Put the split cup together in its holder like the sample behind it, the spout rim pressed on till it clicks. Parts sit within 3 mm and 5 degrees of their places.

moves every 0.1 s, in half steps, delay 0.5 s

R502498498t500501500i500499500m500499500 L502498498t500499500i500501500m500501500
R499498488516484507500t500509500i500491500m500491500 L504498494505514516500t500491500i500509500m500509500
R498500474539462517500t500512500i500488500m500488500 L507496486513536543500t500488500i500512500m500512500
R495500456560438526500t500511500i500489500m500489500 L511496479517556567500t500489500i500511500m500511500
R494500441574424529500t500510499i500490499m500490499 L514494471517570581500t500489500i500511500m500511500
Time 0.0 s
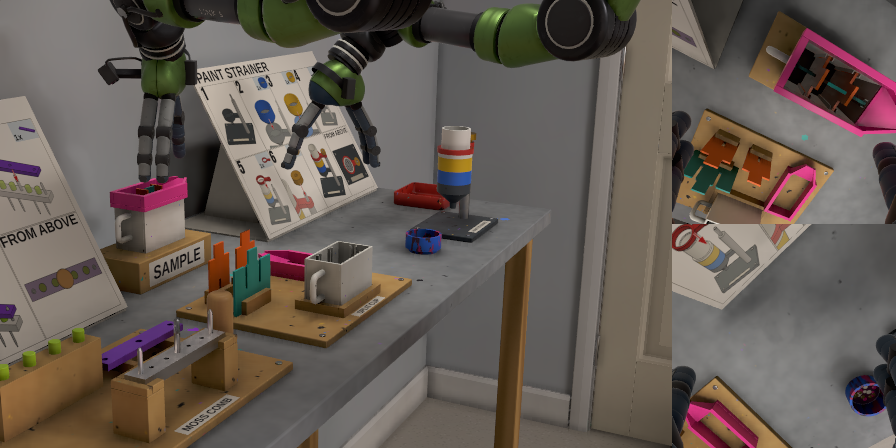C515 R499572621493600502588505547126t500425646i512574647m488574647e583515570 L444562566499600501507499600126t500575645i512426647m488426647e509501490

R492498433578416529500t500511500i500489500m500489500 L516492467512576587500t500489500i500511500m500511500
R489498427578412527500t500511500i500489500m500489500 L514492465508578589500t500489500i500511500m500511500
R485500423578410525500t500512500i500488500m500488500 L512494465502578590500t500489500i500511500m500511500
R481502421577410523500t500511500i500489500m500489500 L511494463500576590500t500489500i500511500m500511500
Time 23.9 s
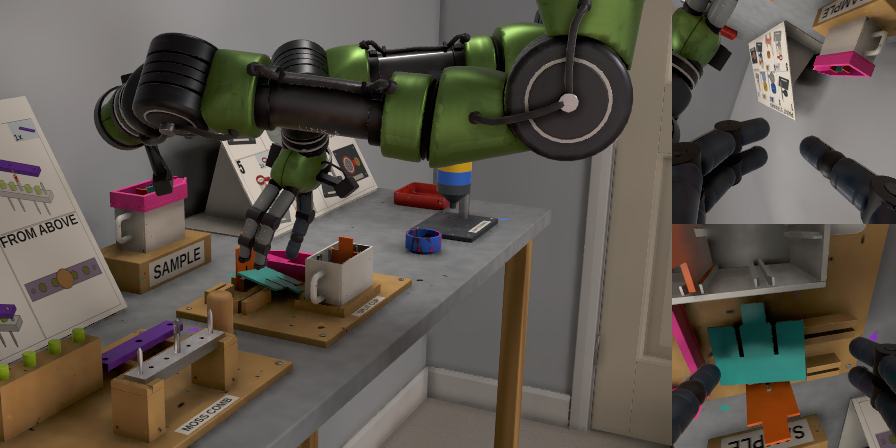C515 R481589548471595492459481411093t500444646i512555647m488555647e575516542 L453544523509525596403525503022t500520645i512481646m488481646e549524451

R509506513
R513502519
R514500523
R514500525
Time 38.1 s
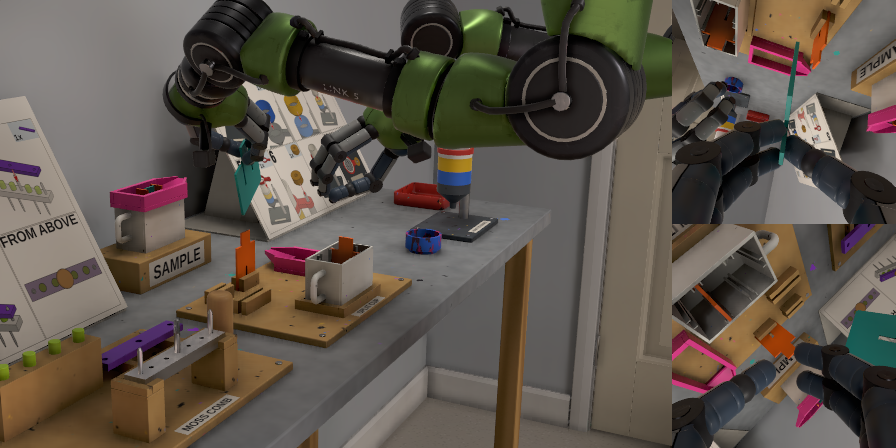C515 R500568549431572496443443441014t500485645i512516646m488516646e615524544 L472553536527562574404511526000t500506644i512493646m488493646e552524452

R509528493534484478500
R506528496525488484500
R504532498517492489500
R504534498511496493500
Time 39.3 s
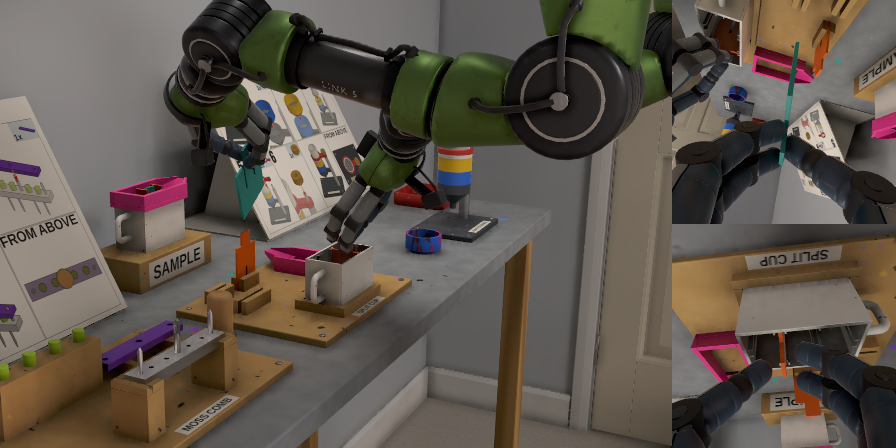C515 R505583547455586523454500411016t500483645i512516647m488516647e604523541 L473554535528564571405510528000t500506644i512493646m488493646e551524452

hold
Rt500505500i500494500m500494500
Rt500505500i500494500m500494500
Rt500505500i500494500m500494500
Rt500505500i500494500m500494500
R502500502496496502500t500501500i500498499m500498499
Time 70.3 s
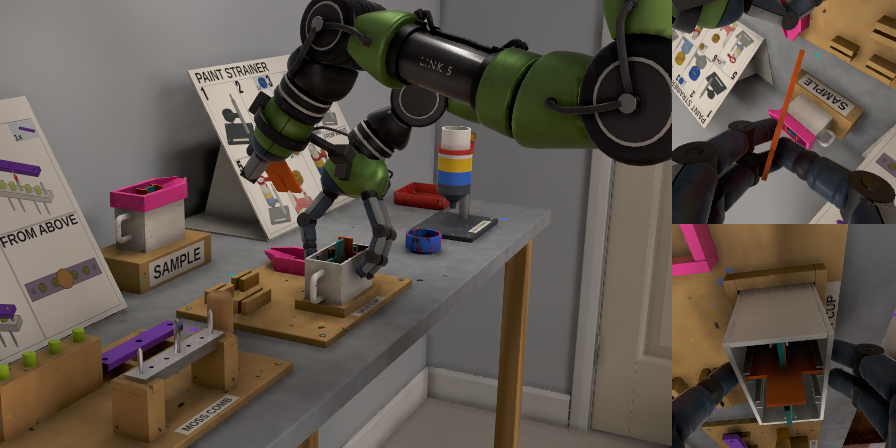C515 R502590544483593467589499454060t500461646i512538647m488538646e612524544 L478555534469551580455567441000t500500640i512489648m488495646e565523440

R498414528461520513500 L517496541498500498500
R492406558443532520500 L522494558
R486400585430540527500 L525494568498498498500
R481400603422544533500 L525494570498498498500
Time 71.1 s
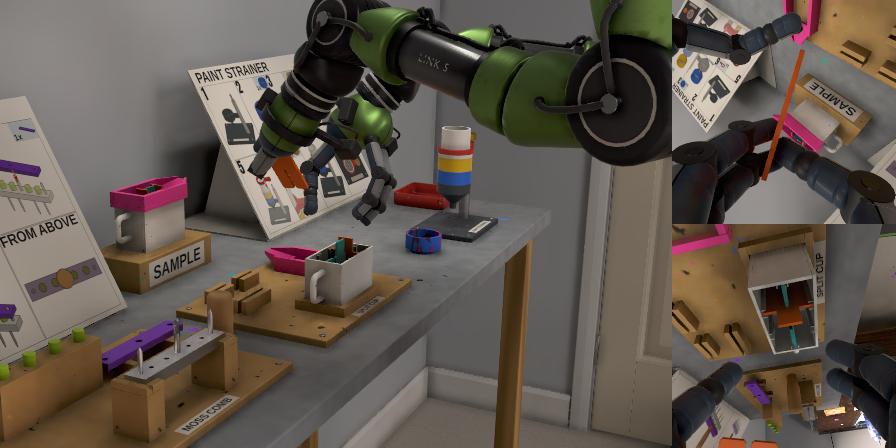C515 R501571549473583452583495444060t500461646i512538647m488538646e614524544 L480555540469551580455567440000t500500640i512489648m488495646e563523441

L512496527
hold
hold
hold
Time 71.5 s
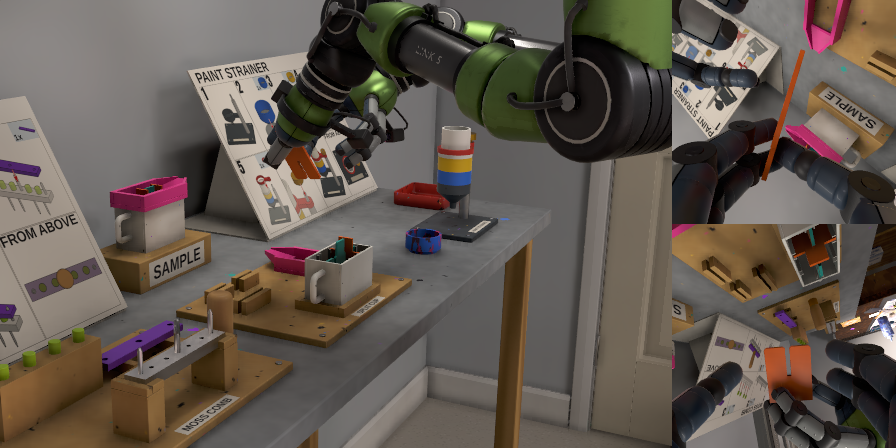C515 R497558563450554433572483432060t500461646i512538647m488538646e613524544 L483554551469553579457567439000t500500640i512489648m488495646e558524446

hold
hold
hold
R500500496
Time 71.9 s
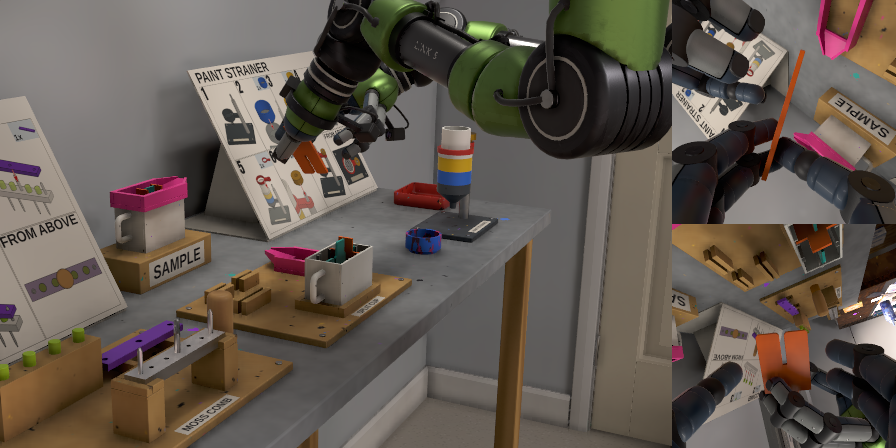C515 R497556564447551432571482432060t500461646i512538647m488538646e612524544 L485554556469553579458567439000t500500640i512489648m488495646e555524450

hold
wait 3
R493504489500500502500
R485512483500498504500
R480516475
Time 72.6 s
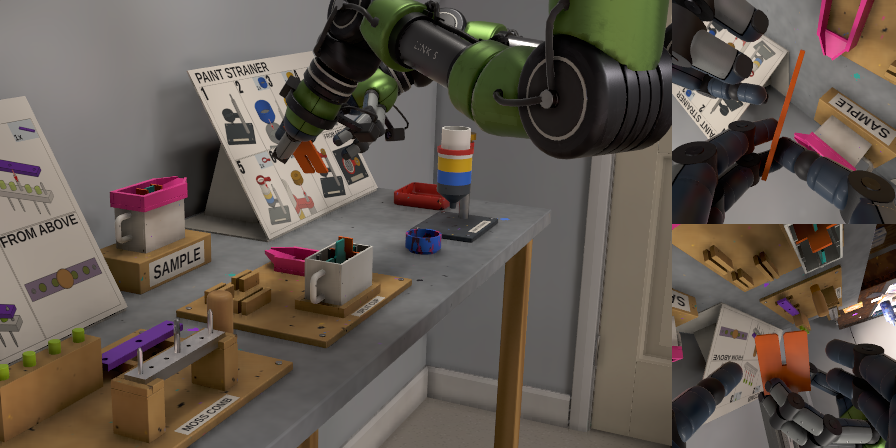C515 R497556564447551432571482432060t500461646i512538647m488538646e612524544 L485554556469553579458567439000t500500640i512489648m488495646e555524450

R480518475
R484514477500500502500
R489510483
hold
R498502494
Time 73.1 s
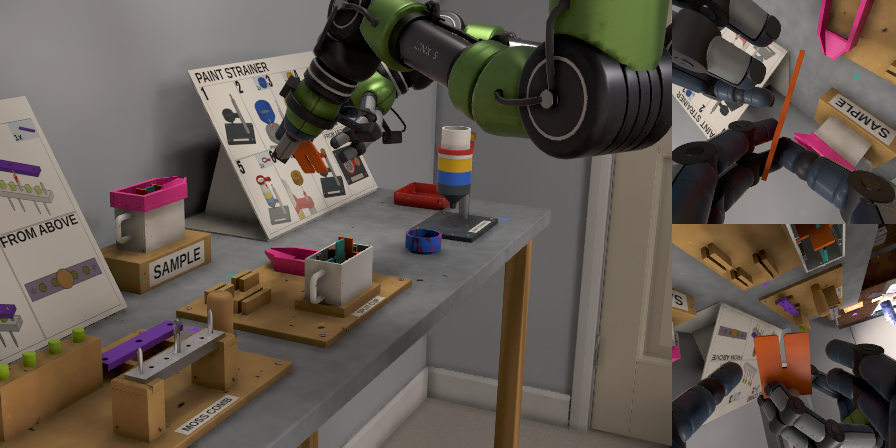C515 R496557563447551432571482432060t500461646i512538647m488538646e612524544 L485554556469553579458567439000t500500640i512489648m488495646e555524450

hold
hold
hold
Rt500504500i500496500m500496500
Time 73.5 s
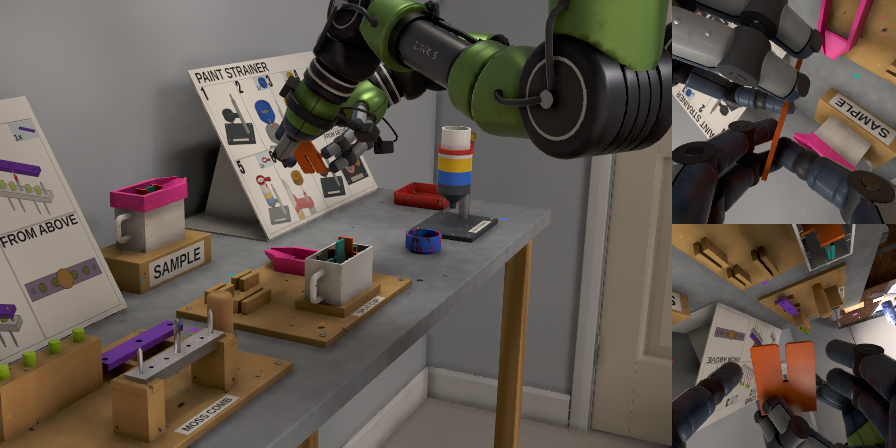C515 R493560560447550431571483432060t500461646i512538647m488538646e611524545 L485554556469553579458567439000t500500640i512489648m488495646e555524450

R500498498t500505500i500495500m500495500
Rt500505500i500495500m500495500 Lt500486492m500514493
Rt500505500i500495500m500495500
Rt500506500i500495500m500495500
Rt500506500i500495500m500495500
Rt500506500i500495500m500495500
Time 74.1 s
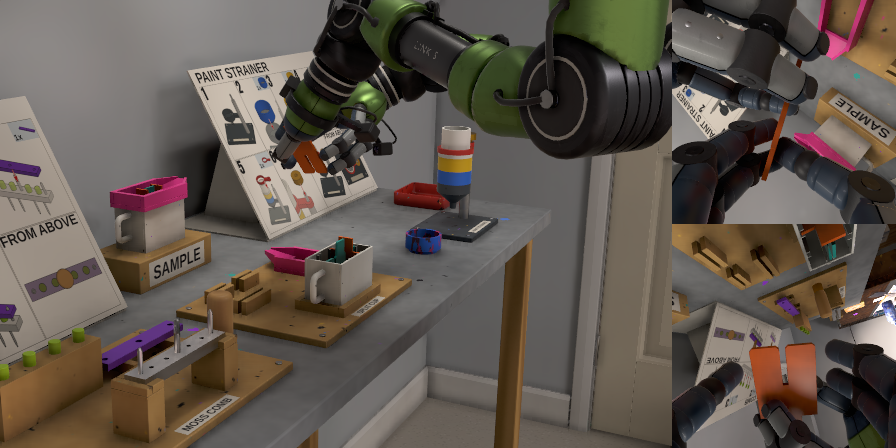C515 R493560559447550431571483432057t500462646i512537647m488537647e611524545 L485554556469553579458567439000t500500640i512489648m488495646e555524450

Rt500506500i500495500m500495500
Rt500503499i500498500m500499500
Rt500507498i500495499m500496499
Rt500511496i500492498m500492498
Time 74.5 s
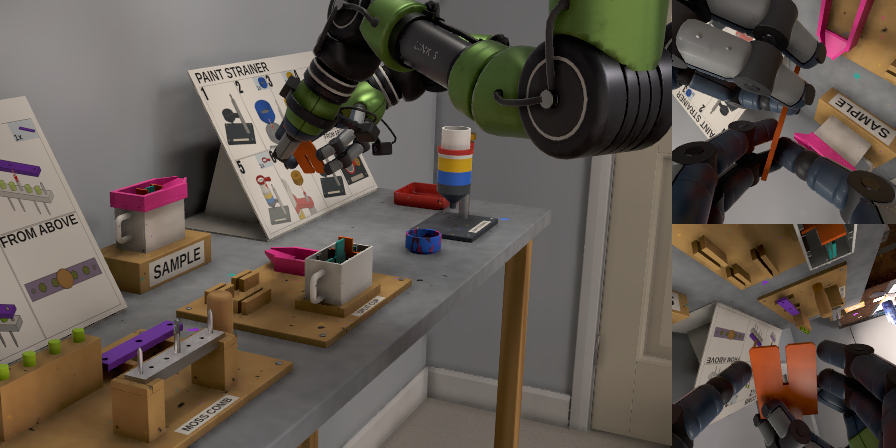C515 R493560559447550431571483432045t500469646i512531647m488531647e611524545 L485554556469553579458567439000t500500640i512489648m488494646e555524450

Rt500512497i500491498m500491498
Rt500512497i500490498m500491498
hold
Rm500491498
hold
Lt500484490i500524488m500517492
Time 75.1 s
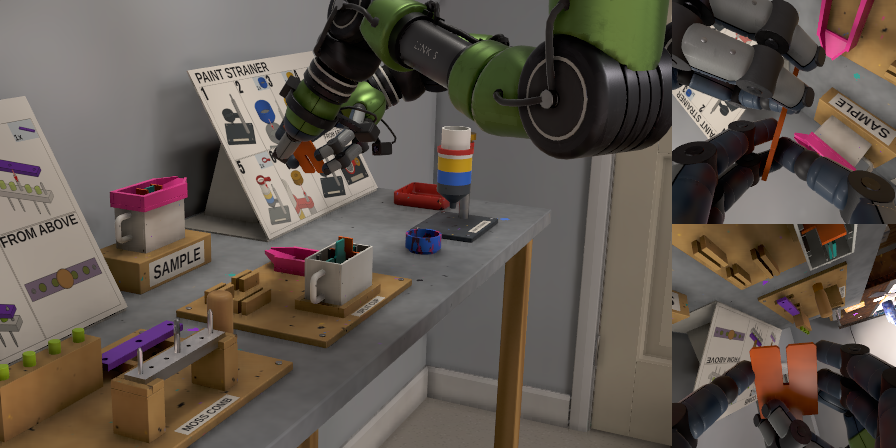C515 R493560559447550431571483432040t500472646i512529647m488529647e611524545 L485554556469553579458567439000t500500640i512489648m488494646e555524450

R504496500 Lt500481488i500526487m500519490
Lt500479486i500528485m500521489
Li500529485
hold
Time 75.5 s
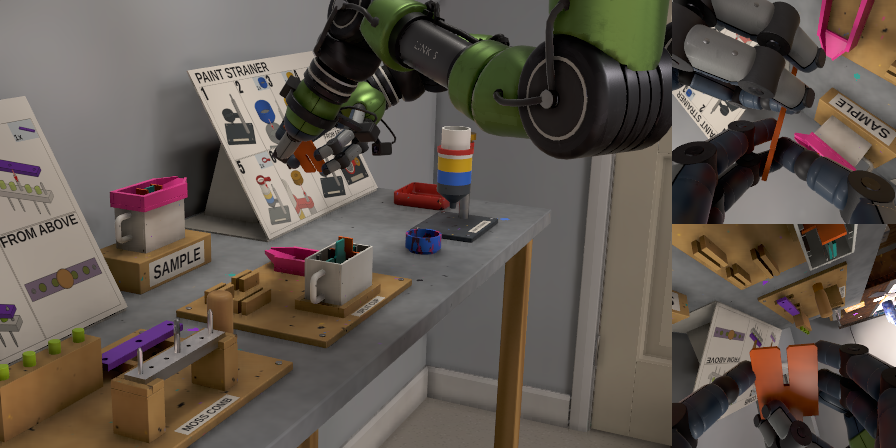C515 R493560559447550431571483432039t500472645i512528647m488529646e611524545 L485554556469553579458567439000t500500640i512488648m488495646e555524450

Li500529484m500520489
hold
hold
Rt500505498i500498499m500497499
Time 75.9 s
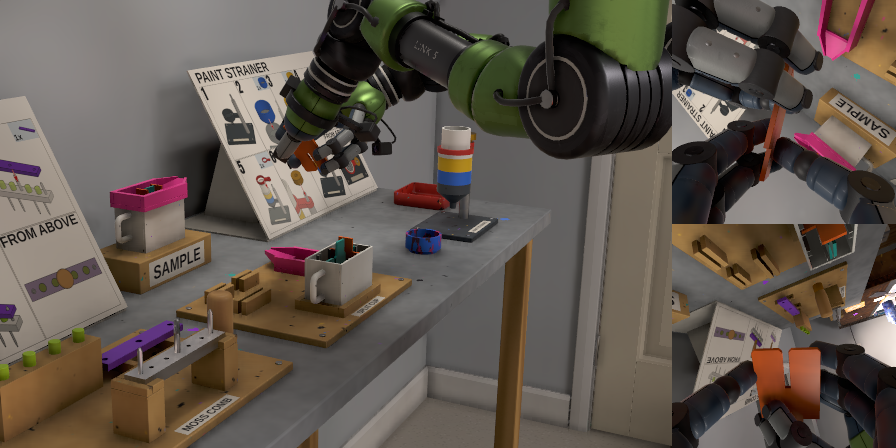C515 R493560559447550432571483432035t500474645i512526646m488527646e611524545 L485554556469553579458567439000t500499640i512488648m488495646e555524450

Rt500499500i500501500m500500501
Rt500498500i500502500m500502500
Rt500498500i500503500m500503500
Rt500497500i500504500m500504500
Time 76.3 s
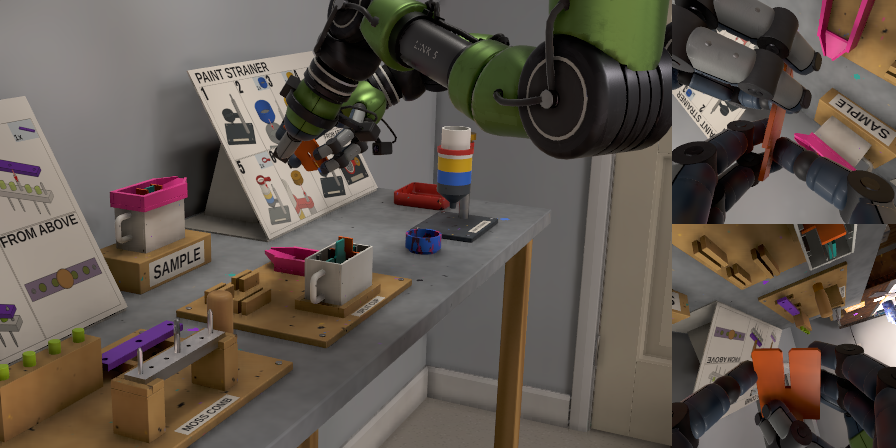C515 R493560559447550432571483432035t500474645i512525646m488526646e611524545 L485554556469553579458567439000t500499639i512488648m488495645e555524450

Rt500492500i500509500m500508500
Rt500489500i500511500m500510500 Lt500482488i500528485m500518490
Rt500492500i500508500m500507500 Lt500486492i500523489m500514493
Lt500487493i500522490m500513494
hold
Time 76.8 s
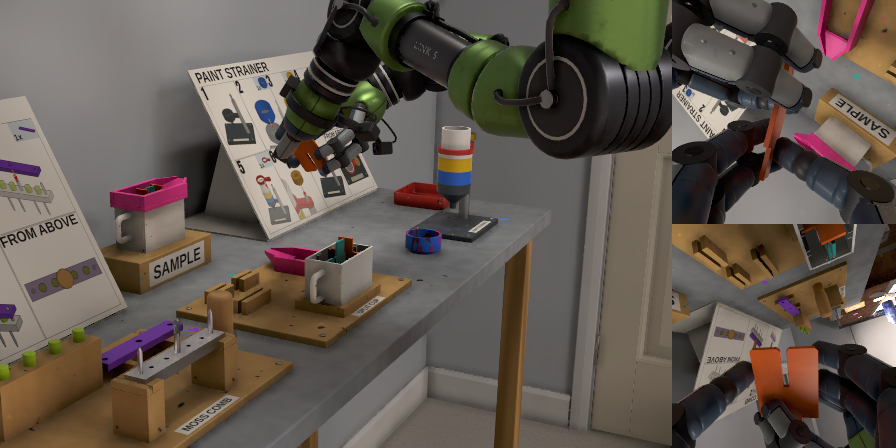C515 R493560559447550432571483432041t500470645i512528646m488529646e611524545 L485554556469553579458567439000t500499640i512488648m488495646e555524450

hold
R502498500
R508492507
R517484519
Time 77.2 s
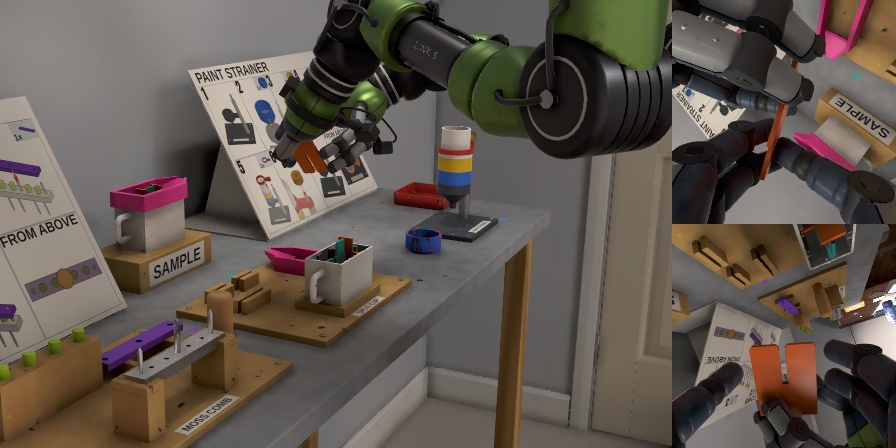C515 R493560559447550432571483432059t500461645i512537646m488537646e611524545 L485554556469553579458567439000t500500640i512488648m488495646e555524450

R528482530
R538488537
R536496534
R527500522
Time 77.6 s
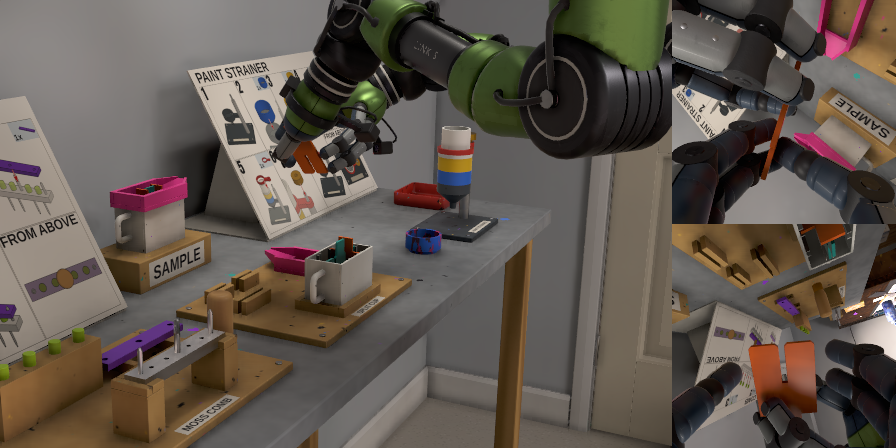C515 R493560559447550431571483432060t500461645i512538646m488538646e611524545 L485554556469553579458567439000t500500640i512489648m488494646e555524450

hold
R506500502
hold
hold
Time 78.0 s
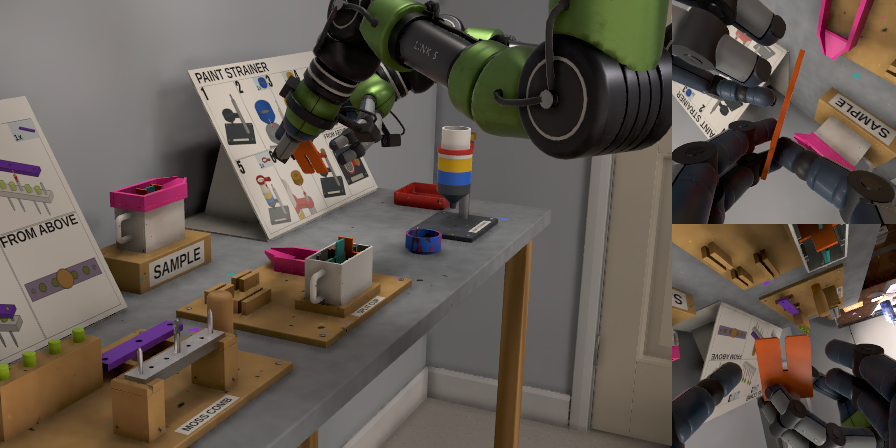C515 R497558564447550432571483432060t500461645i512538646m488538646e612524544 L485554556469553579458567439000t500500640i512489648m488494646e555524450

hold
R508502501466510498500t500504500i500496500m500496500 L502490502504498498500
R516504503432518497500t500512500i500488500m500488500 L504480506508496495500
R520508505402526495500t500512500 L503472508513494491500
R522508505388526494500t500512500i500488500m500488500 L503468510515494491500
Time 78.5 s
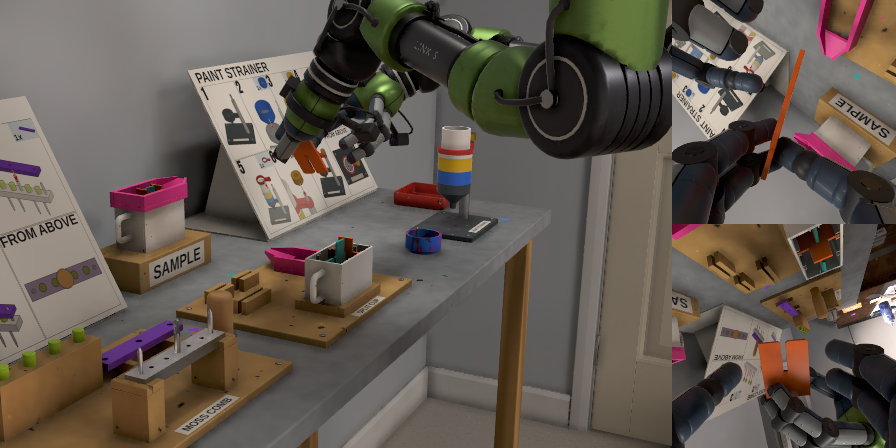C515 R499558566447550431571483432060t500461645i512538646m488538646e613524544 L485554556469553579458567439000t500500640i512489648m488494646e555524450

R518506505384526494500t500512500i500488500m500488500 L503468512517494489500
R516506503382522492500t500508498i500494499m500494499 L503468512517494491500
R514506499382520492500t500502500i500498500m500498500 L503468510517494491500
R512506495382516492500t500505499i500496499m500495499 L503470510517494491500
R511506491380512492500t500516494i500487496m500487496 L504478506
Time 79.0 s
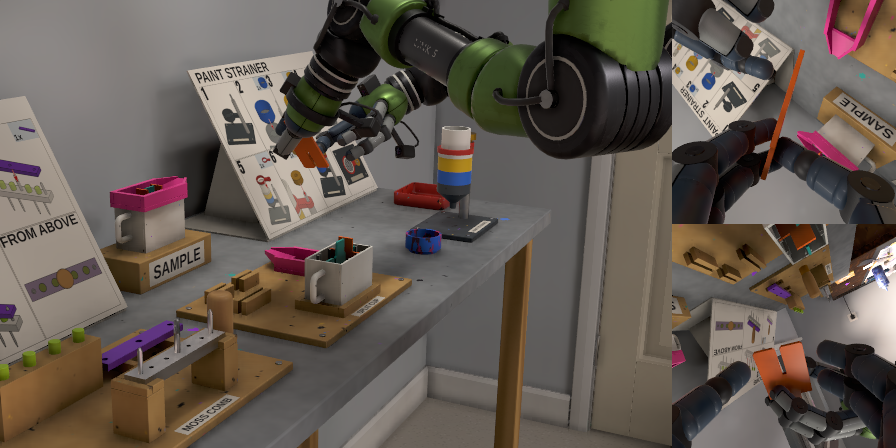C515 R500558566442532425566464434043t500469645i512530647m488530647e612524544 L485552556469551580460570440000t500500640i512489648m488494646e555524450

R509506491380510494500t500502500i500498500m500498500
R505506488380506494500t500511496i500491497m500491497
R503506484380502494500t500492504i500505503m500505503
R501504482382498494500i500504502m500504502
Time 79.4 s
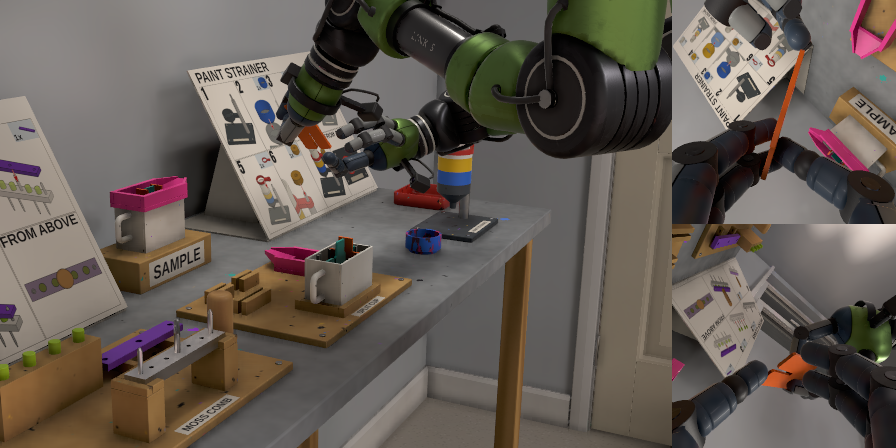C515 R502558567433487427557428461024t500480644i512521646m488520646e610524546 L486547559469546583466576445000t500500640i512489648m488494646e555524450

R499504480388494494500
R499502486418496496500
R501502490452496499500
hold
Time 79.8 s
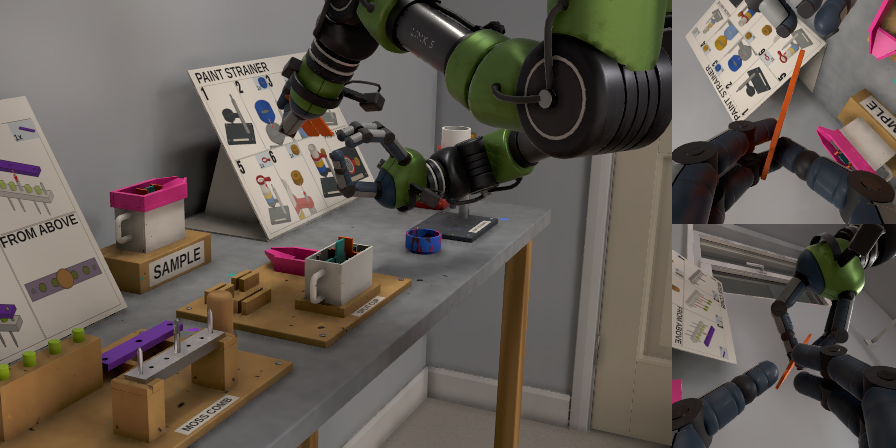C515 R503558566428450452553415510010t500487643i512514645m488514645e608524548 L486544560468542585469580449000t500500640i512489648m488494646e555524450

hold
R500498498498500500500
hold
hold
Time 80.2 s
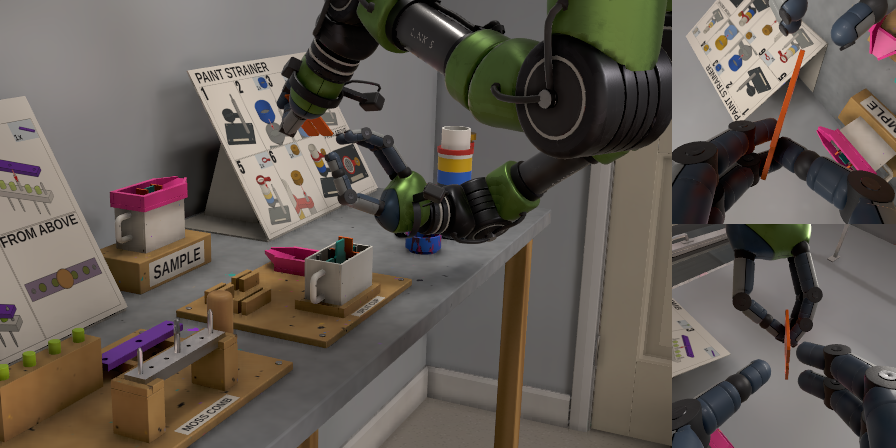C515 R503559564426434487549434557019t500481646i512518647m488517647e605523549 L486544560468542585469580449000t500500640i512489648m488494646e555524450

R490486497
R480472497500502502500
R468464496
R466464496
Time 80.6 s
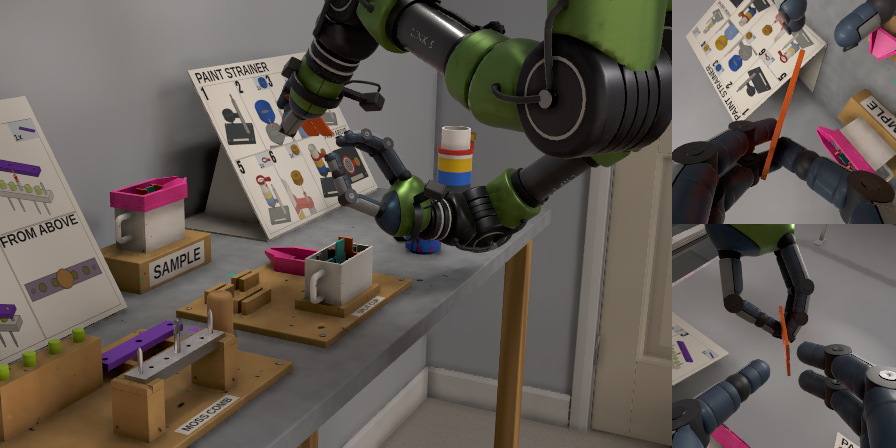C515 R503559564426433493549440563019t500481646i512518647m488518647e605523549 L486544560469542585469580449000t500500640i512489648m488494646e555524450

R470470496
R478478497
R486486497
hold
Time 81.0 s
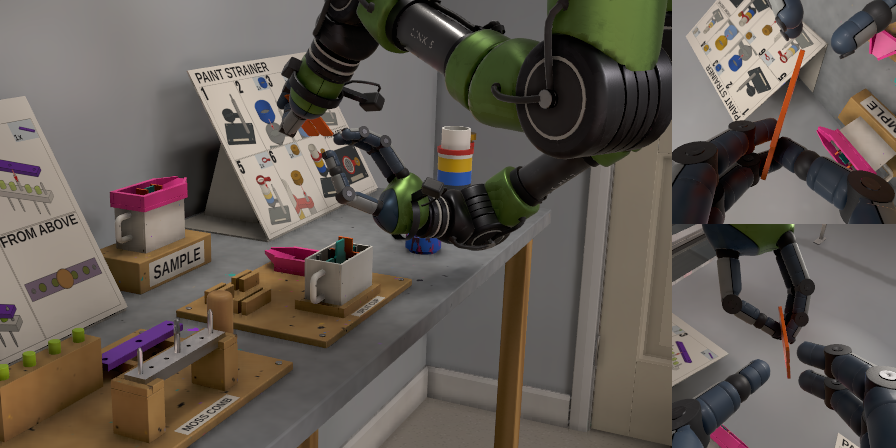C515 R502557564426433493549440563019t500481646i512518647m488518647e605523549 L486544560469542585469580449000t500500640i512489648m488494646e555524450

hold
hold
hold
Rt500505500i500495500m500495500
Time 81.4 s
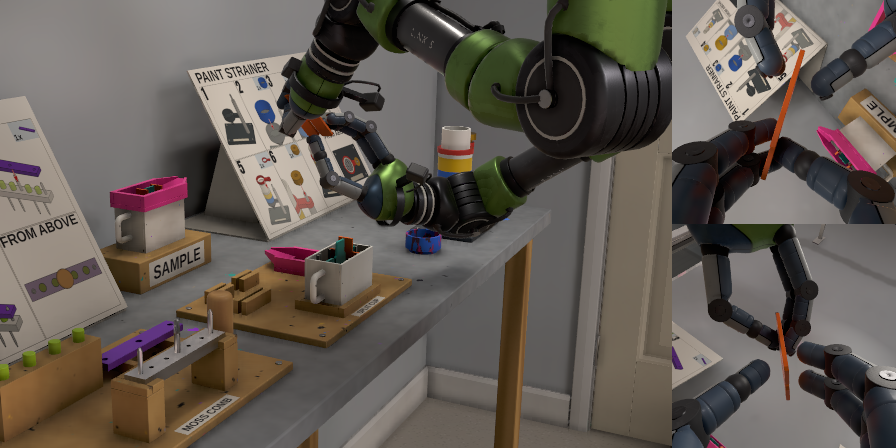C515 R497553563427432494550440563019t500481646i512518647m488518647e605523548 L486544560469542585469580449000t500500640i512489648m488494646e555524450

R500500496
Rt500506500i500495500m500495500
Rt500506500i500495500m500495500
Rt500506500i500495500m500495500
Rt500506500i500495500m500495500
Rt500506500i500494500m500494500
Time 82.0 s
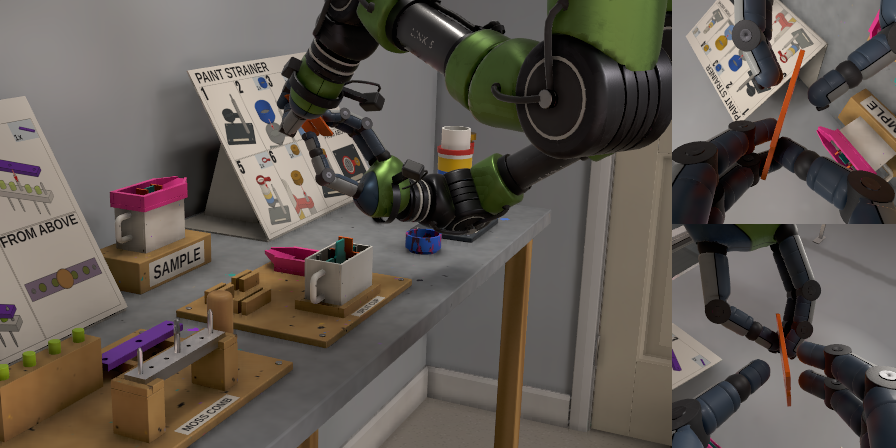C515 R496552563427432494550440563018t500482646i512517647m488517647e605523548 L486544560469542585469580449000t500500640i512489648m488494646e555524450

Ri500494500m500499500
Rt500506497i500495498m500494498
Rt500518489i500486492m500485492
Rt500528481i500478487m500477487
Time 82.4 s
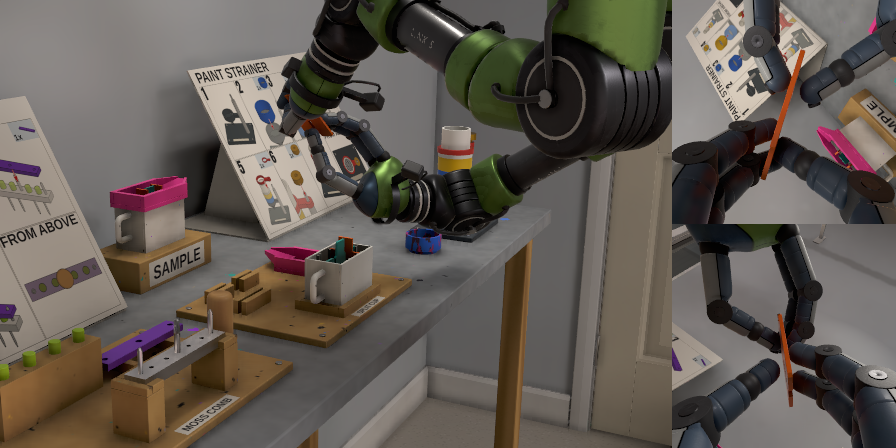C515 R496552563427432494550440563005t500489646i512511647m488511647e605523548 L486544560469542585469580449000t500500640i512489648m488494646e555524450

Rt500529480i500476486m500475486
hold
hold
Lt500493496i500511495m500507497
